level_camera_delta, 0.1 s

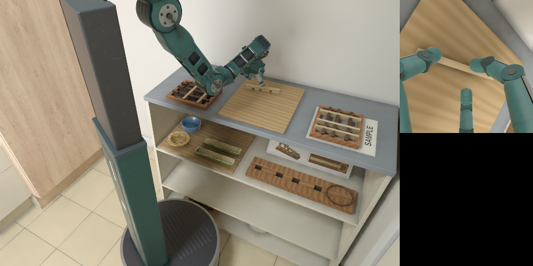R 267 675 1223, 42 82 39, 88 -26 -40, 53, tips 0 -45 152, 12 7 152, -39 23 152. Base. Camera 756, -1 64 77, 100 2 0

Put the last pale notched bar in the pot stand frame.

R499505498494524525500t500500500i500500500m500500500 B500500500
